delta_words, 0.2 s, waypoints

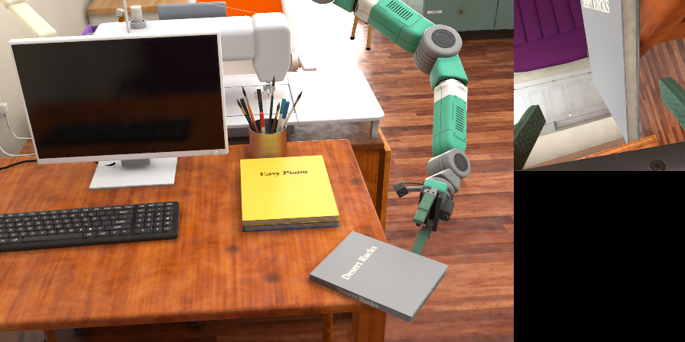R 306 771 1050, -49 25 -84, 6 96 26, 110. Base. Camera 1582, -2 50 87, 100 4 0

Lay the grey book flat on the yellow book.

R right 3 down 5 near 3 tipnear 4 cw 4 tipright 2 B500500500
